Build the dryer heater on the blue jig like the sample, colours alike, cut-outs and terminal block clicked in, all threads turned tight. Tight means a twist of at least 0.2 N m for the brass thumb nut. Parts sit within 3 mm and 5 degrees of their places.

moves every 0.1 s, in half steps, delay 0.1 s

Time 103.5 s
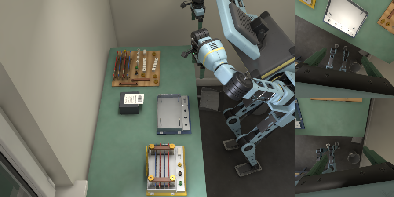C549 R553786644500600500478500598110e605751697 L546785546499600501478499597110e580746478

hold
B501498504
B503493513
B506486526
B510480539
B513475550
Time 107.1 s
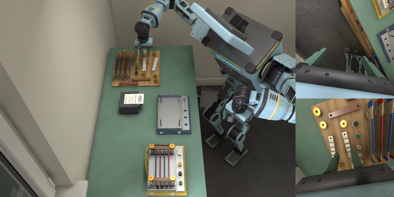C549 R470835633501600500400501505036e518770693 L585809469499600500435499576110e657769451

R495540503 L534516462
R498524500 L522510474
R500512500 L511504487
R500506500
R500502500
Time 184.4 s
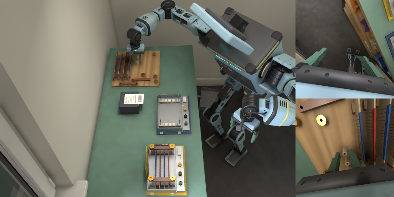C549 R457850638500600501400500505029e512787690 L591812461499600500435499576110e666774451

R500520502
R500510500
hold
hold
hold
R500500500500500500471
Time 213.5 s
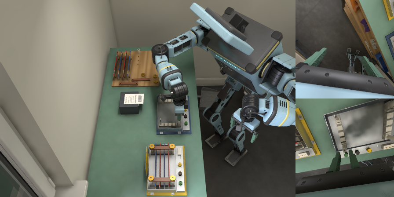C549 R518836508501600500504500600026e497788582 L592812461499600500435499576110e666774451

R469464574500510500500
R464482592500514500500
R460494601500518500500e459496599
R460502601500520500500
R462504601500520500500
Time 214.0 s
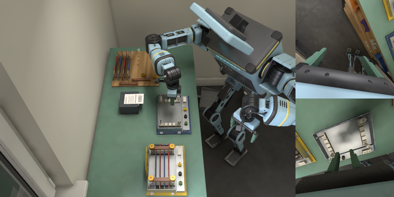C549 R511829528501600500515500599031e488785601 L591812461499600500435499576110e666774451

R462506601502520500500
R460504601502522500500
R460504601502522500500
R459504599502522500500e502500607
R461504599502520500500e510498611
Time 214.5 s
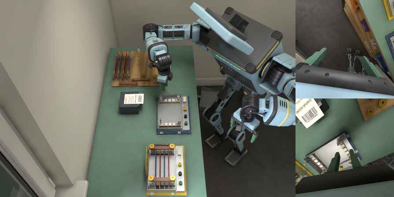C549 R500830558501600500536500593031e483787630 L591812461499600500435499576110e666774451

R462502601500520500500e519500609
R462502601500520502500
R459504599500522502500
R459506599502522500500
R459502599502520500500
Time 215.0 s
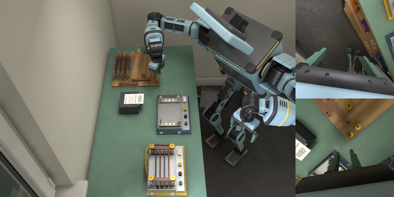C549 R489831586500600499554501584031e490787659 L591812461499600500435499576110e666774451

R462502601502520500500
R462504601500522500500
R461504599500522500500
R459504599500520500500
R459504599502520500500
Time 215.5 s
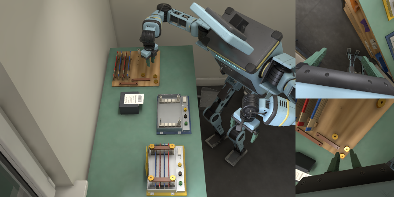C549 R479832613500600500569500572031e504788683 L591812461499600500435499576110e666774451

R459504599502520501500
R459502599500522502500e551502545
R461502599500522500500e549506539
R461504599500520500500e543504530
R459506599502520500500e537500526
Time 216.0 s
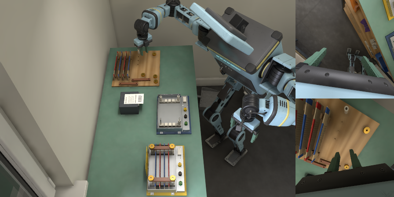C549 R469833641500600500582500557031e519787696 L592812461499600500435499576110e666774451

R459510599502520500500e530502519
R462518594502514500500
R466528585500510502500
R476540560
R486544535
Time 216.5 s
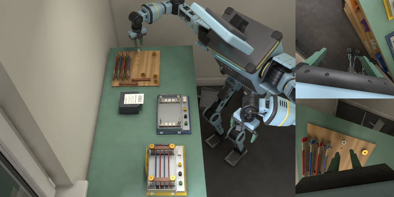C549 R459838666500600500589500545031e527787701 L591812461499600500435499576110e666774451

R493538514
R499526502
R500514498
R501506498
hold
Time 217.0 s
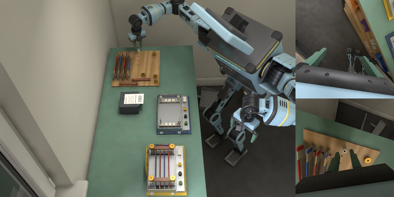C549 R458845669499600501589500545031e528787701 L591812461499600500435499576110e666774451

R500502500
hold
R500500500
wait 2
R500506500500500498500
R499514502498500499500
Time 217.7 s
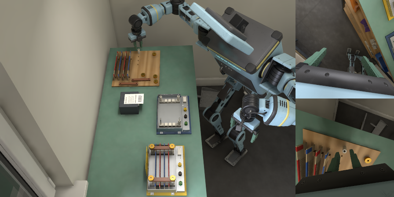C549 R458846669500600501589500545031e528787701 L591812461499600500435499576110e666774451

R498524500
R498530500
R500528500
R500520500
R500510500
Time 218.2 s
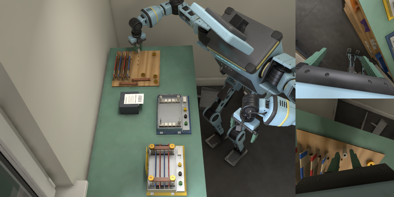C549 R458852669500600500589500545031e527787701 L591812461499600500435499576110e666774451

hold
hold
R500500500500500500469
hold
hold
hold
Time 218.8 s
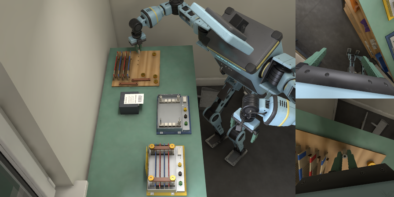C549 R458853669500600500589500545015e527787701 L591812461499600500435499576110e666774451

hold
hold
R500482500
R501462498e505506503
R506446482
R510440460500498500500
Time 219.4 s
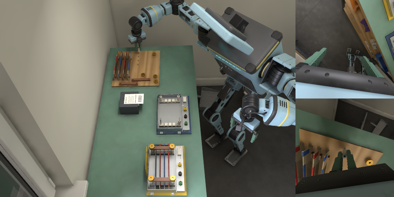C549 R458848668500600499589500545014e527787701 L591812461499600500435499576110e666774451

R517448430500494500500
R522462408500492498500
R523474395501490498500
R524482393500490500500
R526486392500488500500
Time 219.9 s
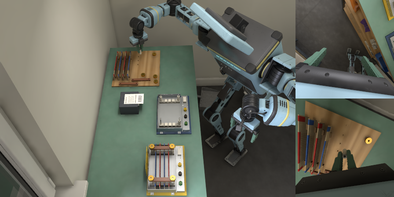C549 R463837646500600500586500551014e521787697 L591812461499600500435499576110e666774451

R527488394500488500500
R524488393500488500500
R524488393498490499500
R526486392500490498500
R527486394500488500500e441498430
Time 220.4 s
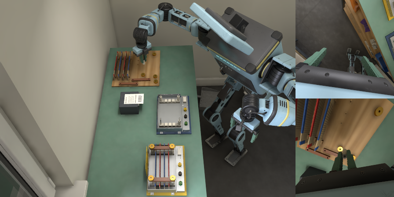C549 R469833617501600500580499560014e507788685 L591812461499600500435499576110e666774451

R524488393500488500500e443492424
R524488393498488500500
R524486393500488500500
R524486393500488500500
R524488393500490500500
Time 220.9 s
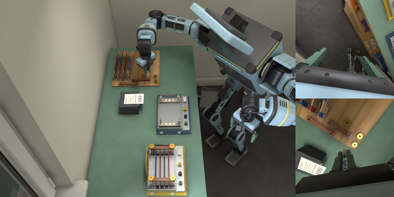C549 R476830587501600500573499568014e492787664 L591812461499600500435499576110e666774451

R526488392498490500500
R526486392498488500500e478488396
R525486395500488500500e484488399
R525488395500488500500e492486397
R524488393500488500500
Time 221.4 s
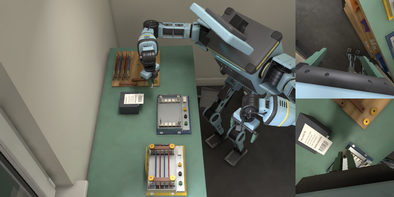C549 R482826558501600501565499576014e484785636 L591812461499600500435499576110e666774451

R524484391498490500500
R526488392498490500500
R526488392498488500500
R524490393500488500500
R523500395500492500500e538486399
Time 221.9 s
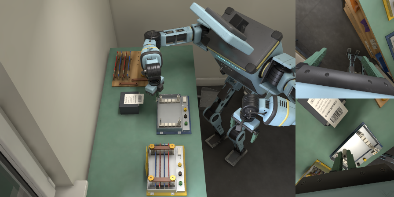C549 R488823528502600501557498582014e486782606 L591812461499600500435499576110e666774451

R523512403498494500500
R517528428
R509540456
R501536481
R499526496
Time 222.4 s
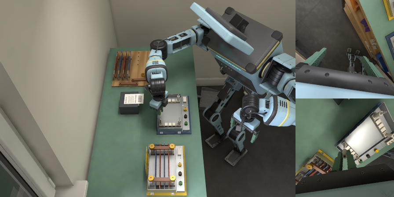C549 R493829509502600500554499584014e495782585 L591812461499600500435499576110e666774451

R500516500
R500510500
hold
hold
hold
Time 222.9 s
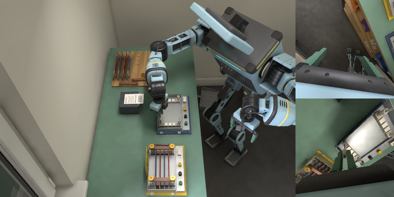C549 R492832509502600500554499584014e495785585 L591812461499600500435499576110e666774451

R500506500
R502512500500500502500
R502518500
R500518500
R498512500
hold
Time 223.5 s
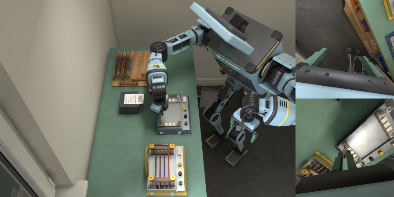C549 R493836509501600500554499584014e495787585 L591812461499600500435499576110e666774451

R500500500
hold
R500502500
R500516500
R500532500
R500546500
R500552498
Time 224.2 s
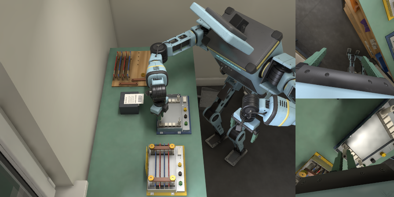C549 R493840509501600500554499584014e495789585 L592812461499600500435499576110e666774451

R500546500498500500500
R500532500
R500516500e499502502
hold
hold
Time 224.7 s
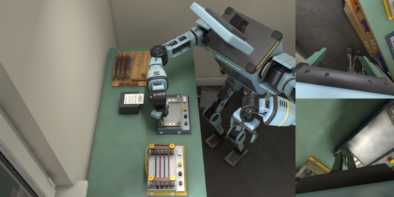C549 R493849509501600500554500584014e495793585 L591812461499600500435499576110e666774451

hold
R500504500500500500512
hold
hold
hold
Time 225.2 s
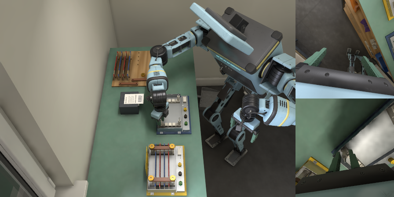C549 R493850509500600500554500584026e495793585 L591812461499600500435499576110e666774451

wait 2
R500484500
R500464500
R500440500
R497426505500498500500
R489430523502494500500
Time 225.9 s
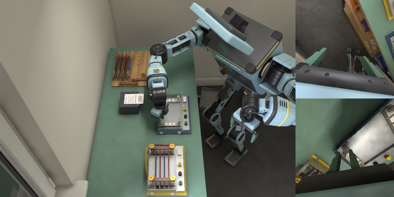C549 R493842509500600500554500584026e495790585 L591812461499600500435499576110e666774451

R479446547502488500492e479470538
R469466566500478500500e469480564
R464480577500470500500e467490574
R464492579500464500500
R465500575501462498500
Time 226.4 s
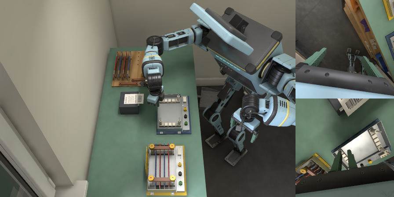C549 R487829522500600500540500592018e489784598 L591812461499600500435499576110e666774451

R467504572501464498500
R467500572502464500500
R467502572502462500500
R467502572500464500500e491500570
R467502572500464500500e495498569
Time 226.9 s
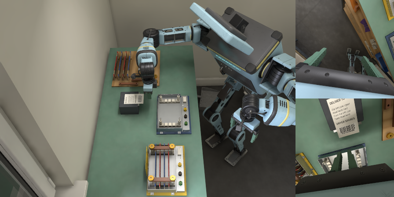C549 R478829542501600500506500600018e484786617 L591812461499600500435499576110e666774451

R465502573502464500500e498500566
R465502573502462500500
R467504572502462500500
R467500572500464500500
R467502572500464500500
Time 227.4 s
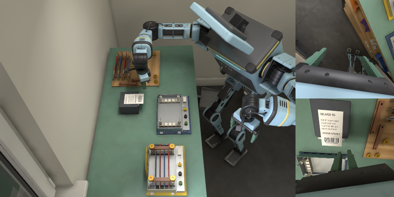C549 R469830562501600501471500596018e484786636 L591812461499600500435499576110e666774451

R467502572500462500500
R467502572500462500500
R467502572502464500500
R464502571502464500500
R464502571500462500500
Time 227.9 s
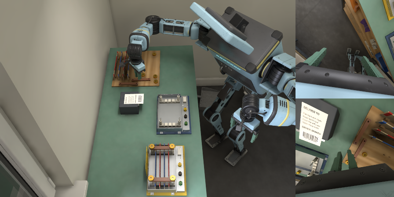C549 R460830582500600500441500580018e487787653 L591812461499600500435499576110e666774451

R467502572500462500500
R467502572500464500500
R467502572500464500500
R467502572500462500500
R467502572502462500500
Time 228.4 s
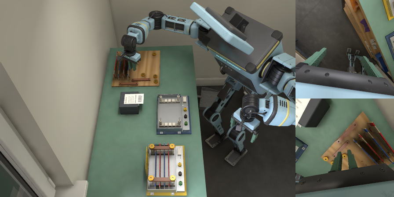C549 R452831602500600500417500556018e493788665 L591812461499600500435499576110e666774451

R467502572502462500500
R467504572500462500500
R465504573500464500500
R464506575500464500500
R462518578500468500500
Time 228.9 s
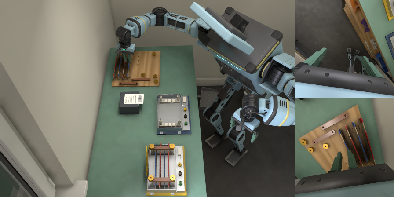C549 R443832622501600500403500524018e498788674 L591812461499600500435499576110e666774451

R464530577500476502500
R474540558500486502500
R486544533
R493536512
R499524502
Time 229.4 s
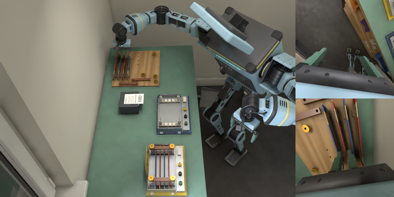C549 R435840639500600500400500505018e501789679 L591812461499600500435499576110e666774451

R500514500500500500500
R500508500
hold
hold
hold
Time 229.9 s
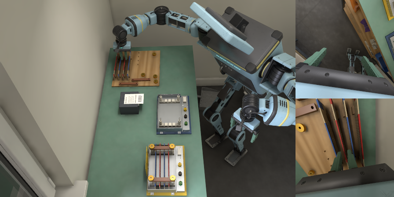C549 R435844640500600500400500505018e501790679 L591812461499600500435499576110e666774451

R502516500
R502530500500500498500
R502536500
R500532500
R500518498
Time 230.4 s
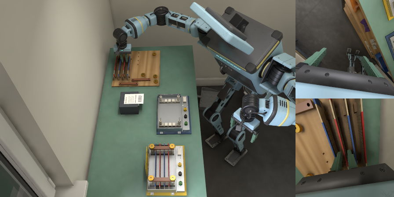C549 R435849639501600500400501505018e501791678 L591812461499600500435499576110e666774451

hold
hold
hold
R500500500500500500482
hold
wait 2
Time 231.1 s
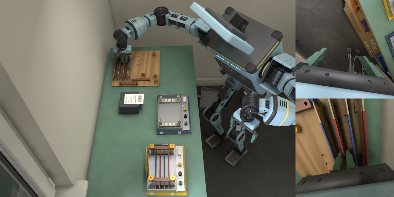C549 R435851639501600500400501505006e501791678 L591812461499600500435499576110e666774451

hold
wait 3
R500482502
R500460502
R500436500
R503422495
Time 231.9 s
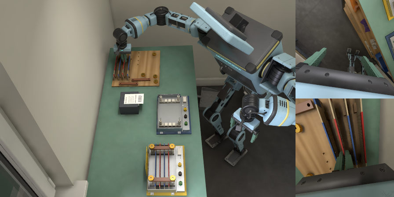C549 R435847639501600500400501505005e501790679 L591812461499600500435499576110e666774451

R515424480
R533438459
R550456438
R563472422
R569484414
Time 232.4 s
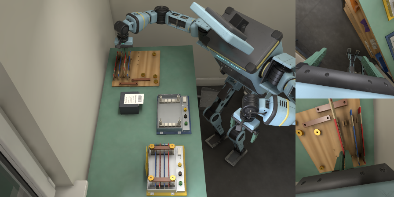C549 R442830631500600500400500505005e500788678 L591812461499600500435499576110e666774451

R571492414
R569494414e481496474
R569494414500498500500e479496468
R569492414e475496459
R571494414
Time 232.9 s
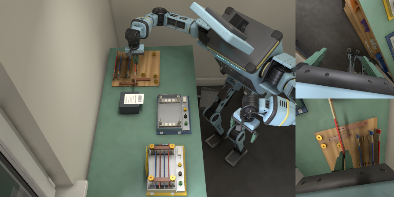C549 R460827607500600501400500505005e496788672 L591812461499600500435499576110e666774451

R569492414
R569494414
R569494414
R569494414
R568492412e476492415
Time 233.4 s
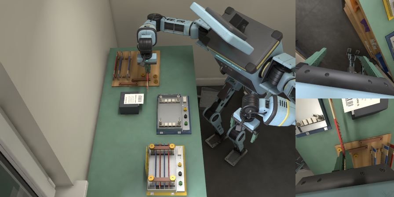C549 R478825584501600501400500504005e489789657 L591812461499600500435499576110e666774451

R568492412
R569494414
R569494414e490496404
R569494414e497474406
R567496415e503472406
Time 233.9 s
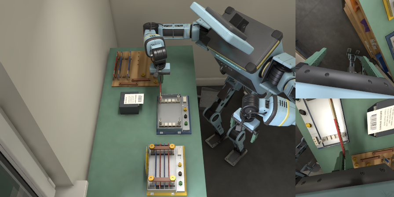C549 R497823560501600501400501504005e484787632 L591812461499600500435499576110e666774451

R565502415e509486405
R565516422e513500412
R549534440
R531552461
R514562482
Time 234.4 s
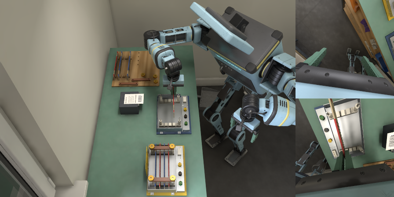C549 R513826538501600501400501504005e486784608 L591812461499600500435499576110e666774451

R503558495
R500544500
R500528500
R500514500
R500508500
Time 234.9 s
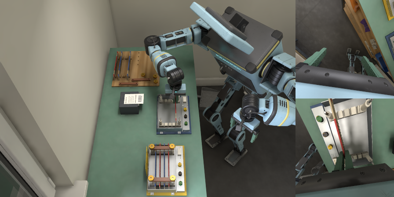C549 R515840536501600501400501504005e486792606 L591812461499600500435499576110e666774451

hold
hold
hold
R500504498498498500500
R500510498
R500520500
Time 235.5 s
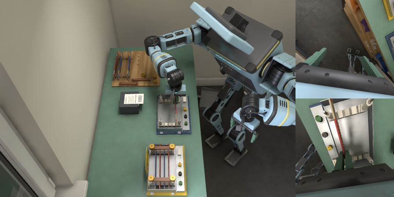C549 R515841536501600500400501504005e486792606 L591812461499600500435499576110e666774451

R500524500
R500516500
hold
R500500500
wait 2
R500508500
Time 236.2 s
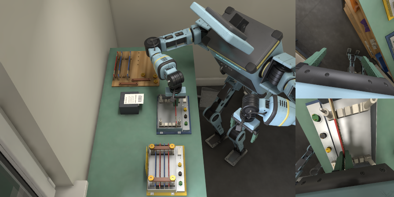C549 R515845536501600500400501504005e486795607 L591812461499600500435499576110e666774451

R500516500
R500518498
R500516500e500500500
R500510500
hold
